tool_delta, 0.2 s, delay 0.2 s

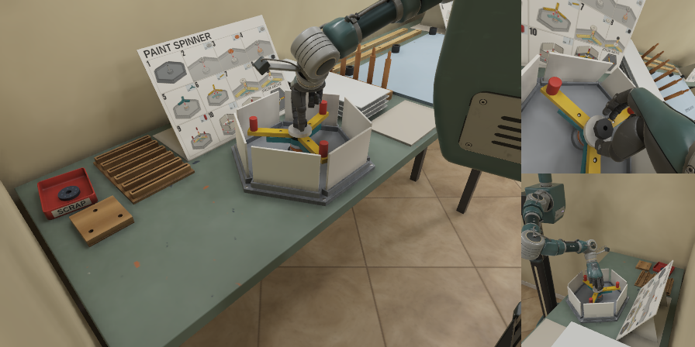R 76 426 777, 0 100 -1, 0 1 100, 42, tips 14 18 124, 23 75 125, 6 75 125, -10 41 62, -22 39 55. Base. Camera 529, -3 60 80, 100 5 0

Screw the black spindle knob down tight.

R501499498500501401499t501501500i500500500m500500500r500500503l501500503 B500500500
